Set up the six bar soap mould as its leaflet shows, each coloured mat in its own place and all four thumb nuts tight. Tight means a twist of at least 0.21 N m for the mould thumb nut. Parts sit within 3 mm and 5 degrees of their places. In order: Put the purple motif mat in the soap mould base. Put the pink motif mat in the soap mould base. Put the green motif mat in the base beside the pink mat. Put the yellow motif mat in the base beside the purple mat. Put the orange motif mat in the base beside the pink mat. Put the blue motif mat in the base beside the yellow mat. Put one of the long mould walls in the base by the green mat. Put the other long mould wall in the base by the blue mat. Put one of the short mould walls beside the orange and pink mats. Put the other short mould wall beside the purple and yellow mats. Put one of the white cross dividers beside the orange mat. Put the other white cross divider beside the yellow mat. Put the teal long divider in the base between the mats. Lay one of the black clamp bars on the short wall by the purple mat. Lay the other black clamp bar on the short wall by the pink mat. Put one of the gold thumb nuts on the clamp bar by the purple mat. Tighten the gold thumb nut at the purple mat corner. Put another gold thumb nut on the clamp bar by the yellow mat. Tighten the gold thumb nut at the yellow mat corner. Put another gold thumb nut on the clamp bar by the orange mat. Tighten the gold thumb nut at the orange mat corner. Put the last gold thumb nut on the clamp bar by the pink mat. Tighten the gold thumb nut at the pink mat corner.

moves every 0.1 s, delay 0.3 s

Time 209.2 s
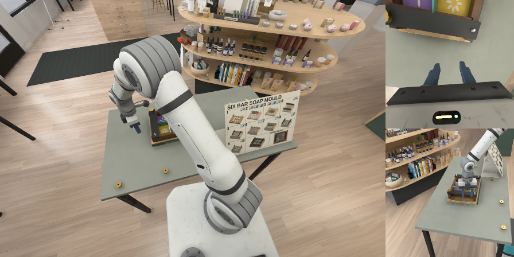C553 R429658371500600500549500413044e483540323

R486500439499459500500
R485500439499459500500
R485502439500460500500
R486508440500460500500
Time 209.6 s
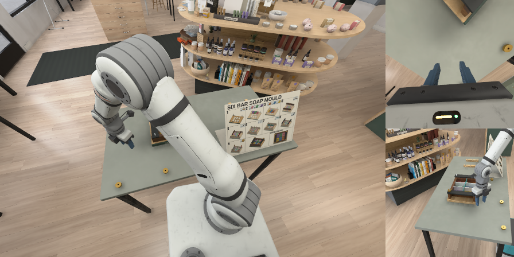C553 R423658346501600501589499455044e480535310

R487515443499462500500
R489524453499469500500
R491529465499476500500
R495525479499486500500
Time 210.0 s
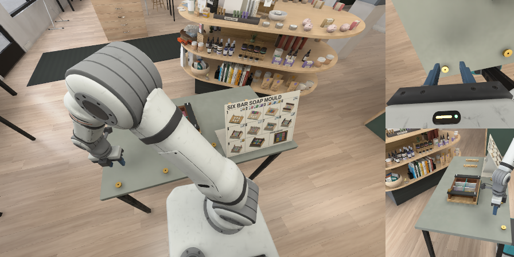C553 R417660318501600501598499519044e477533298

R497516491499494500500
R499507497
hold
R500500500500500500500
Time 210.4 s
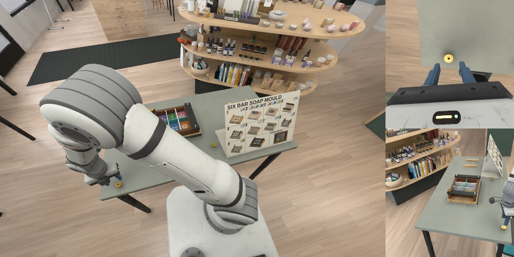C553 R414670305501600500589499546044e470538292

hold
hold
R500503500
R500508500
R500515500
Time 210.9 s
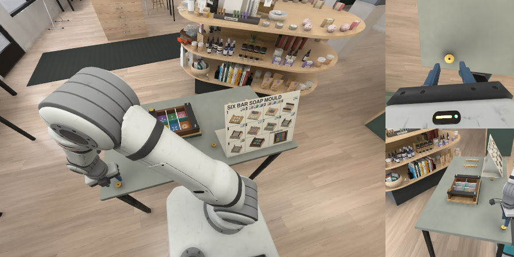C553 R414672305501600500588499547044e468539292

R499520501
R499523501
R499522500
R500517500
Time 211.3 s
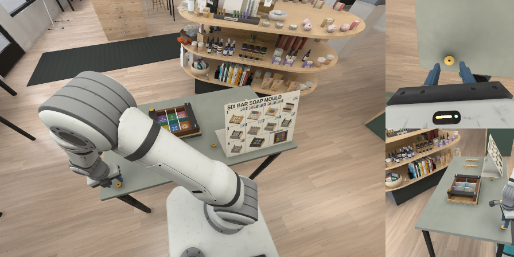C553 R414676305501600500588499547044e467541292

R500510500
R501505500
hold
hold
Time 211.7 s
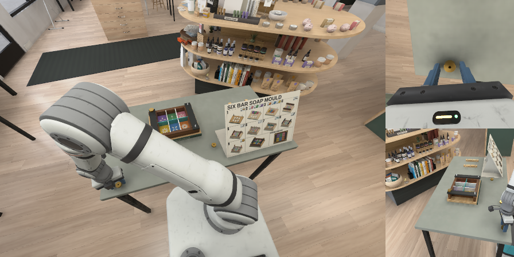C553 R414684305501600500588499547044e462546294

R500499500500500500460
R500499500500500500460
R500500500500500500460
R500500500500500500461
hold
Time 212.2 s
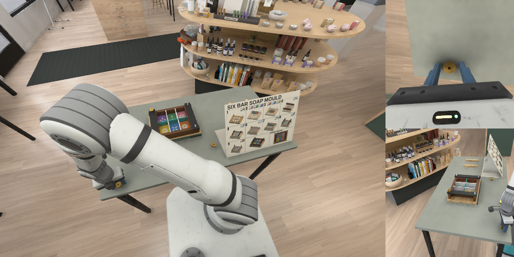C553 R414685305501600500588499547044e461547294

hold
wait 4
R500493500
R500485500
R500472500
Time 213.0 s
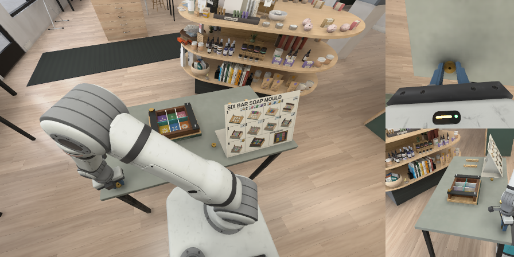C553 R414685305501600500588499547027e461547294

R501464501500498500500
R503458505500492500500
R507459510500485500500
R511462517500476500500
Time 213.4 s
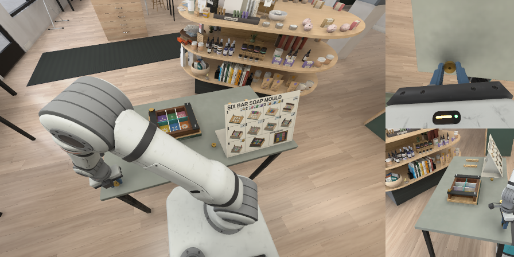C553 R414677305501600500588499547027e464543293

R515468523500468500500
R516480526500462499500
R517491528500460499500
R517498528500460499500
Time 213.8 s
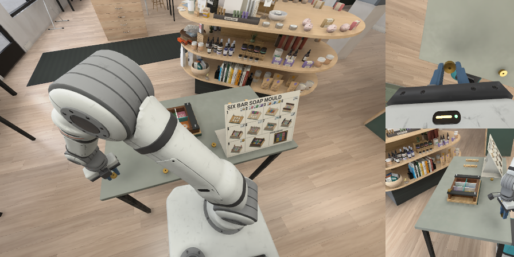C553 R417661310500600500573500569027e475533293

R517499528501460500500
R517499527501459500500
R517500527500459500500
R517500528500459500500
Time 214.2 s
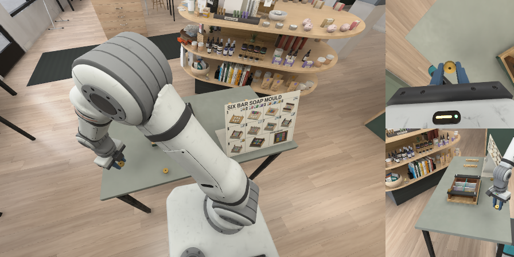C553 R424657321501600499525501597027e482530297

R517500528500460500500
R517499528501460500500
R518500528501459500500
R518500528501459500500
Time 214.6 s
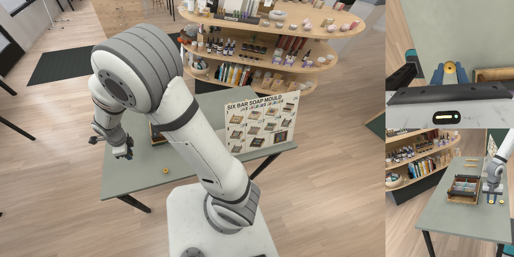C553 R431657333500600499467501595027e485529303

R517500527500459500500
R517499527500459500500
R517499528500460500500
R517499528501460500500
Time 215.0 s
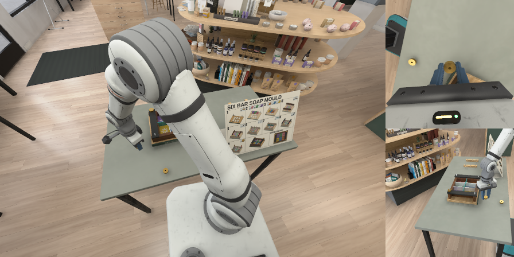C553 R438657344500600500421500561027e488529308

R517500527501459500500
R517500526501460500500
R516500525500462500500
R514503522500469499500
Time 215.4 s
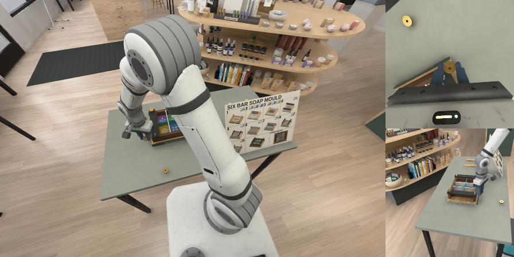C553 R444657355500600499400500508027e492530313

R510506516500476499500
R506509509501486500500
R503509504501494500500
R501506501500498500500
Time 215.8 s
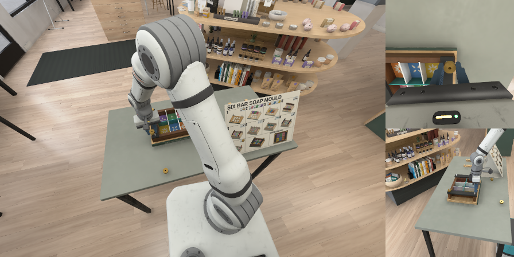C553 R450658365501600499408500460027e494531319

hold
hold
R500500499
hold
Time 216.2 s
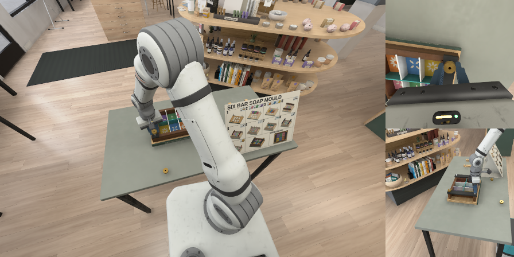C553 R452661367501600500413500451027e494533321

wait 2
R500501500
R500502500
R500504500
R500505499
R500506499
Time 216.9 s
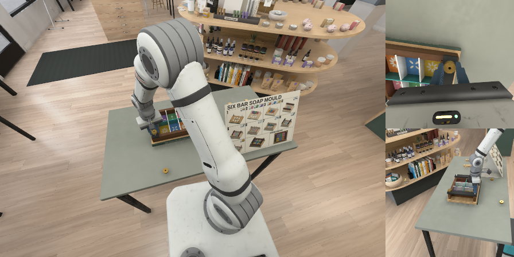C553 R452661367501600500413500452027e493533322

R500506500
R500506500
hold
R500501500
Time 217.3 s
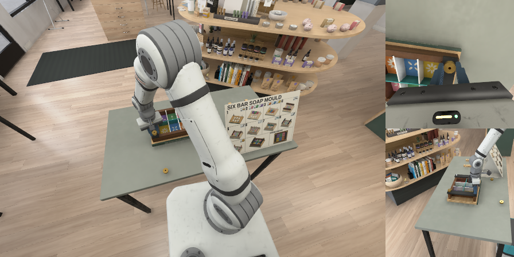C553 R452663367501600499413500452027e492534322

R500500500
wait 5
R500500500500510500500
R500500500500529500500
R500501500500543500500
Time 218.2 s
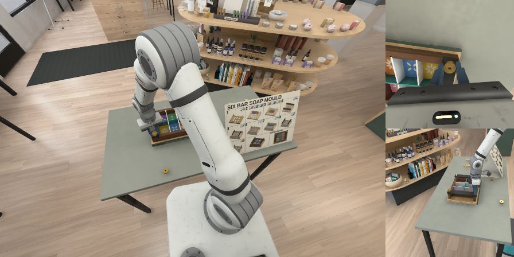C553 R451665367501600499413500452027e492534323

R500501500500548500500
R500502500500548500500
R500502500500548500500
R500501500500549500500
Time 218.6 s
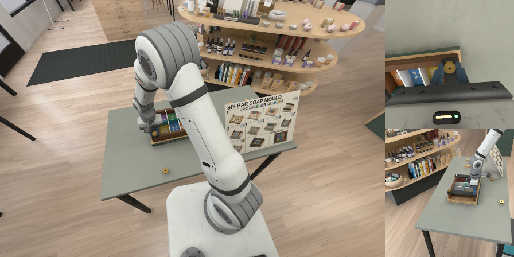C553 R451665367500600499401500484027e492535323

R500501500500549500500
R500502500500548500500
R500502500500548500500
R500501500500549500500
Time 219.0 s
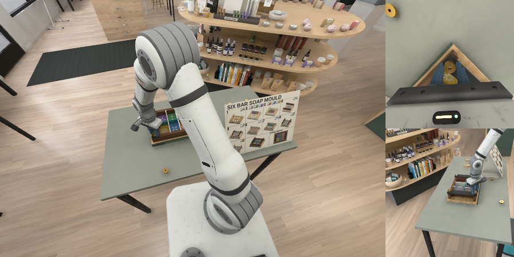C553 R451665367500600499414501551027e492535323

R500502500500549500500
R500502500500548500500
R500501500500548500500
R500501500500549500500
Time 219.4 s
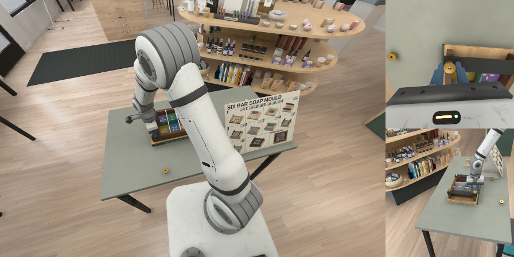C553 R451665367500600500466501594027e492535323

R500502500500549500500
R500502500500548500500
R500502500500548500500
R500501500500549500500
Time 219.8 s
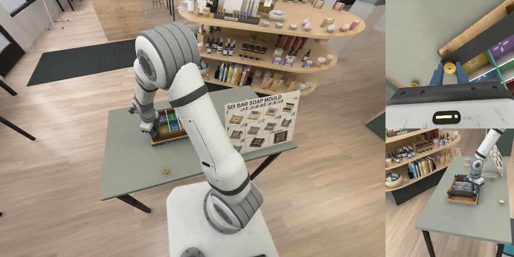C553 R451665367501600500526500597027e492535323

R500501500500549500500
R500502500500548500500
R500502500500548500500
R500502500500549500500
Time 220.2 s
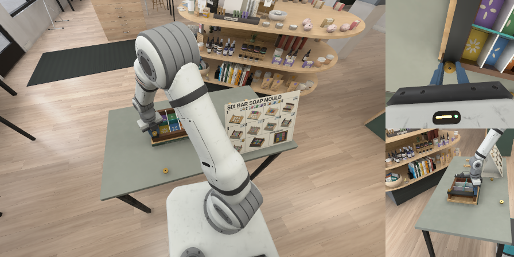C553 R451665367500600499586500551027e492535323

R500501500500549500500
R500502500500548500500
R500502500500548500500
R500502500500549500500
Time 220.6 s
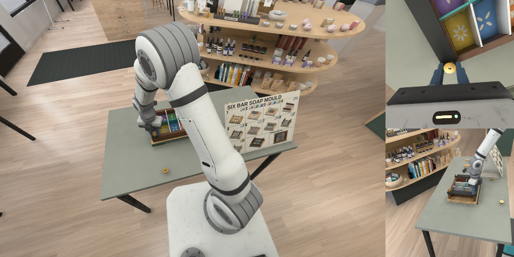C553 R451665367500600500599500484027e492535323

R500502500500549500500
R500502500500548500500
R500502500500548500500
R500502500500548500500
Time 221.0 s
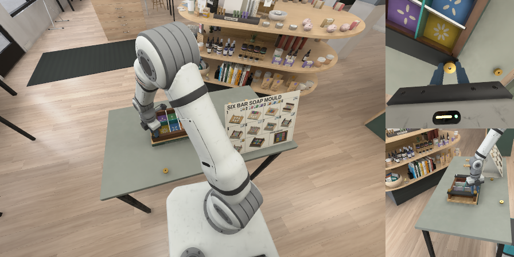C553 R451665367500600500566499425027e492535323

R500501500500549500500
R500502500500549500500
R500502500500546500500
R500502500500531500500
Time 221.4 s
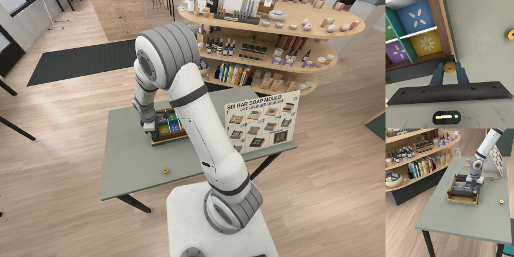C553 R451665367500600500503500400027e492535323

R500502500500513500500
hold
hold
R500500500500500500500
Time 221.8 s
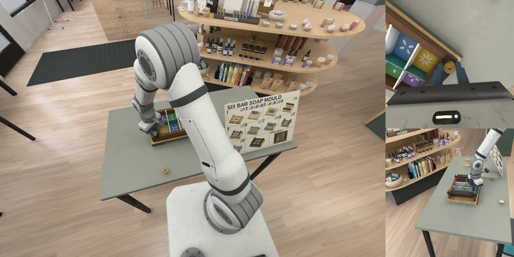C553 R451665367500600500448500415027e492535323

hold
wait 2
R500501500500475500515
R500502500500450500507
R500502500500437500500
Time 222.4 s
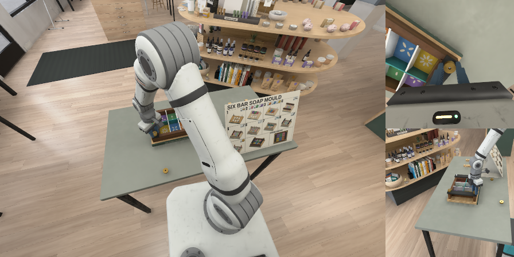C553 R451665367500600500443500418027e492535323

R500502500500436500500
R500500500500437500500
R500499500500437500500
R500499500500437500500
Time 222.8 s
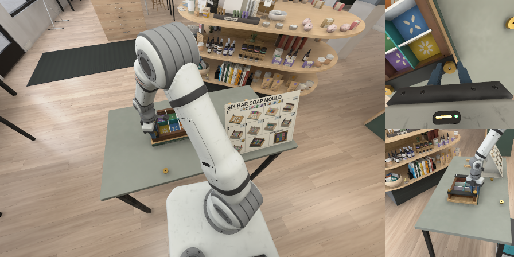C553 R451665367500600500495500400034e492535323

R500500500500437500500
R501500499500437500500
R500500500500437500500
R500499500500438500500
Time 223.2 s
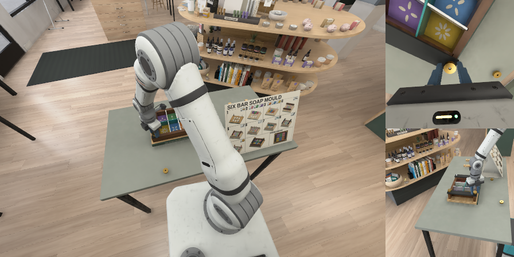C553 R451665367500600500582500443034e492535323

R500500500500438500500
R500500500500437500500
R500500500500437500500
R500499500501437500500
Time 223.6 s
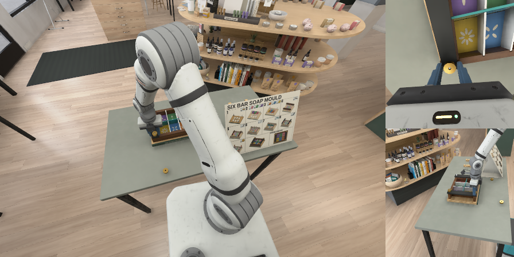C553 R451665367500600499596500528034e492535323

R500499500501437500500
R500500500500437499500
R500500500500437499500
R500500500500437500500
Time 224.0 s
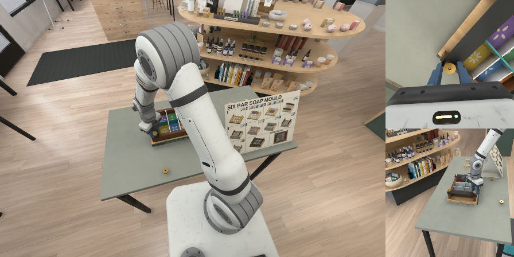C553 R451665367500600500538500593034e492535323

R500499499500437501500
R501500499500437500500
R500500500501437500500
R500500500500438500500
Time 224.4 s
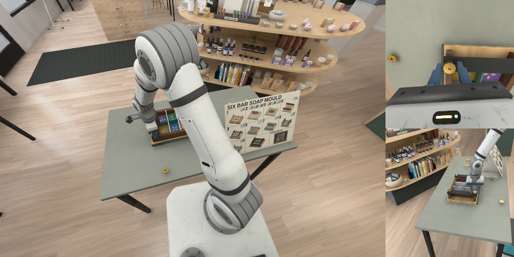C553 R451665367500600499451501587034e492535323

R500499500500446500486
R500500500500487500500
R500500500500532500500
R500500500500557500500
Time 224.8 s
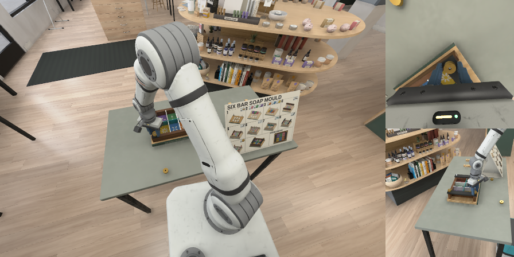C553 R451665367500600499402501517034e492535323

R500500500500563500500
R500500500500563500500
R500500500500563500490
R500500500500563500500
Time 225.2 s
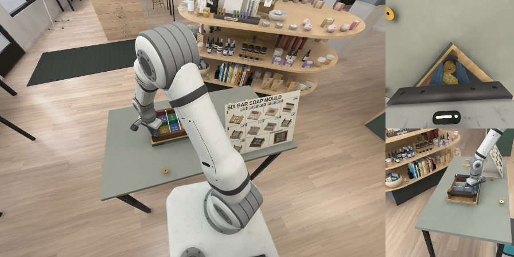C553 R451665367501600500417501556027e492535323

R500500500500563500500
R500500500500563500500
R500500500500563500500
R500500500500563500500
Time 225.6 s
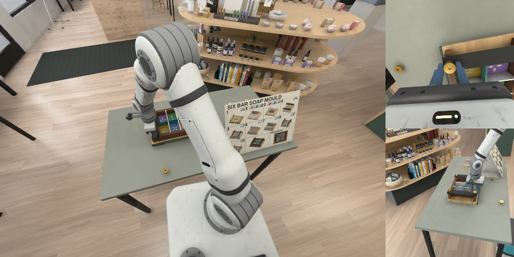C553 R451665367501600500482501598027e492535323

R500500500500563500500
R500500500500563500500
R500500500500563500500
R500500500500563500500
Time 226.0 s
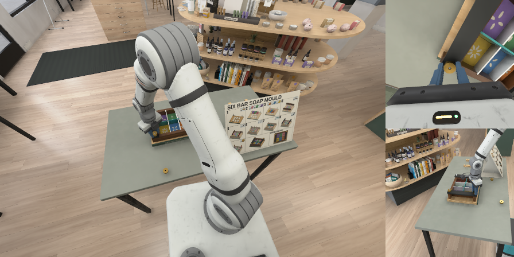C553 R451665367501600499573500568027e492535323

R500500500500563500500
R500500500500563500500
R500500500500562500500
R500500500500562500500
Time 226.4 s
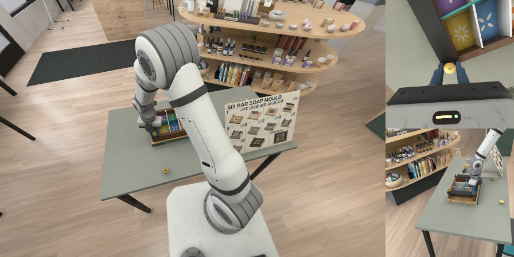C553 R451665367501600499599499485027e492535323

R500500500500563500500
R500500500500563500500
R500500500500563500500
R500500500500563500500
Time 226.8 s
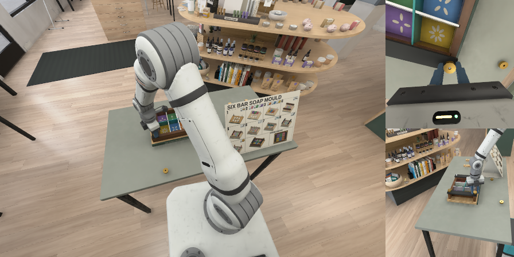C553 R451665367500600499560499420027e492535323

R500500500500559500500
R500500500500538500500
R500500500500515500500
hold
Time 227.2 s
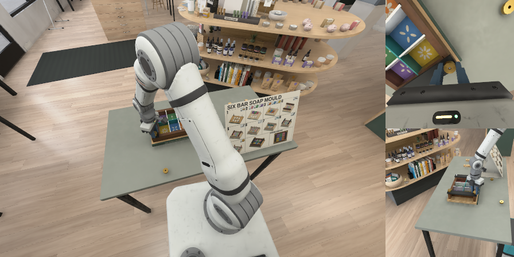C553 R451665367500600499464500407027e492535323

hold
R500500500500475500514
R500500500500451500507
R500500500500438500500
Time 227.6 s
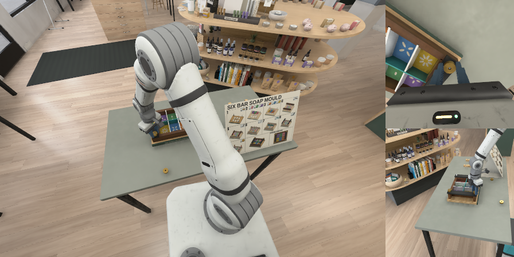C553 R451665367500600499444500417027e492535323

R500500500500437500500
R500500500500437500500
R500500500500437500500
R500500500500437500500
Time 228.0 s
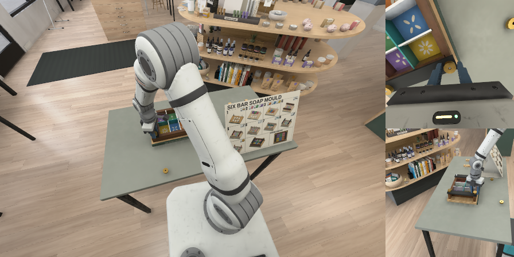C553 R451665367500600500496500400034e492535323

R501500499500438500500
R501500499500438500500
R500500500500437500500
R500500500500437500500
